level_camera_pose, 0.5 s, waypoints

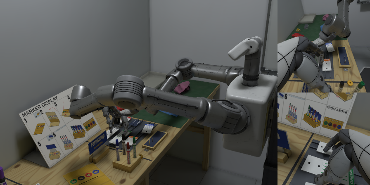R -146 864 1500, -21 92 -33, -84 0 55, 45, tips 12 8 134, 16 93 136, 7 47 79, -11 43 71. L -141 707 1354, 49 87 -8, -18 0 -98, 104, tips 9 10 133, 25 -112 135, 7 -113 135, -11 -113 131. Base. Camera 916, -1 39 92, 100 3 0
R463716625479592467416500555045t500500500i500500500m500500500r500500500 L465677589549587492482500402104t500500500i500500500m500500500r500500500 B500500500

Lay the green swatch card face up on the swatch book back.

R462717622470582451416502554042t500502500i500496500m500501501 L465677589549587491482500402104
